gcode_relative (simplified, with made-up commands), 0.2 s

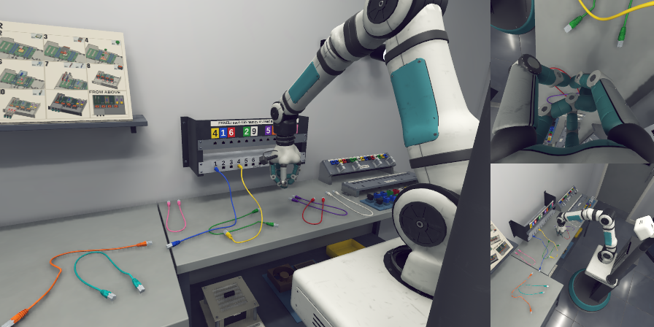R 553 -29 996, 1 -10 -99, 77 -64 8, 22, tips 0 -19 133, 5 -2 141, 11 16 133, -11 16 133, 21 7 100. Base. Camera -142 447 1308, 87 -40 -27, -41 -91 2

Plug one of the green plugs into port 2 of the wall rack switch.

G91 G1 X2.3 Y9.8 Z-22.1 A-2.1 B5.6 C-0.4 S22.4
M100 (index) -8.5 2.5 -7.6
M100 (little) -1.1 -0.1 -3.1
